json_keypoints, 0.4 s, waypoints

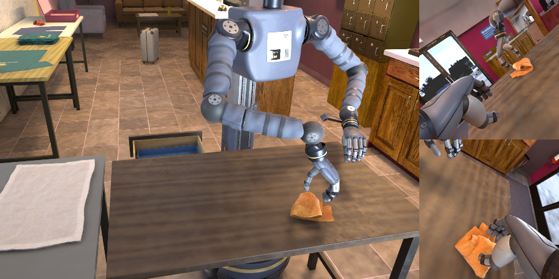R 544 -145 210, -17 -20 -96, 66 70 -27, 48, tips 15 15 124, 21 77 125, 4 78 125, -12 78 122, -28 80 109. L 457 112 219, 42 -34 -84, -65 53 -54, 36, tips 15 -21 124, 21 -72 125, 4 -72 125, -13 -73 122, -27 -75 109. Base. Camera 1184 -951 885, -76 46 -46, 50 86 2
{"right": {"points": [564.4, -120.3, 325.3, 521.3, -168.5, 218.7, 565.8, -120.9, 200.6], "thumb": [15.2, 15.4, 124.3], "index": [21.0, 77.5, 125.3], "middle": [3.8, 78.4, 125.2], "ring": [-12.1, 78.4, 121.7], "little": [-28.0, 80.5, 108.7]}, "left": {"points": [406.8, 153.7, 319.7, 438.8, 127.2, 203.7, 475.1, 97.5, 233.9], "thumb": [15.1, -21.5, 124.0], "index": [20.7, -72.2, 125.1], "middle": [4.3, -72.3, 124.9], "ring": [-12.7, -72.8, 121.9], "little": [-27.1, -74.8, 109.1]}, "base": [0.0, 0.0, 0.000]}

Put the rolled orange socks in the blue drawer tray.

{"right": {"points": [524.1, -154.6, 333.1, 501.8, -176.6, 212.4, 552.8, -132.7, 213.8], "thumb": [15.0, 15.6, 124.3], "index": [20.9, 77.5, 125.2], "middle": [4.0, 79.3, 124.7], "ring": [-12.1, 78.6, 121.7]}, "left": {"points": [406.5, 153.8, 319.8, 438.6, 127.4, 203.9, 474.7, 97.9, 233.9], "thumb": [15.1, -21.0, 124.5], "index": [20.7, -72.4, 125.5], "middle": [4.2, -73.8, 125.0], "little": [-27.2, -74.6, 109.1]}}
